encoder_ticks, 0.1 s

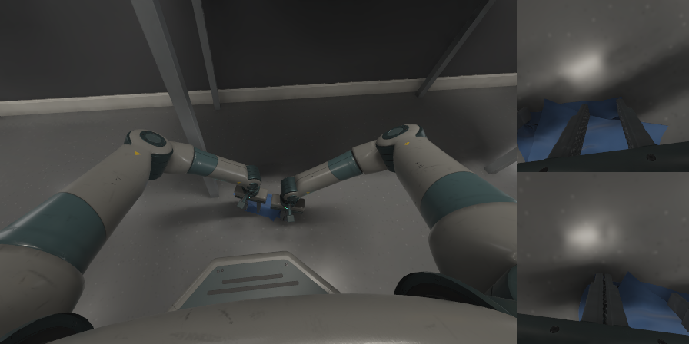R joints 66 26 -125 94 -122 50 -77, 471 -157 20, 0 1 -100, 28 96 1, 2. L joints 69 2 -126 74 -105 51 -116, 525 -18 34, 1 0 -100, 34 94 0, 48. Torso joints 170. Base. Head -6 54. Camera 126 -8 884, 58 -6 -82, -10 -100 0
2804,2345,630,3117,659,2615,1170,2,2835,2076,616,2895,852,2625,733,48,170,0,0,2048,1984,2667

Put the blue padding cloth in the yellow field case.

2802,2356,633,3120,657,2597,1163,0,2832,2075,615,2892,849,2623,733,48,170,0,0,2048,1983,2667
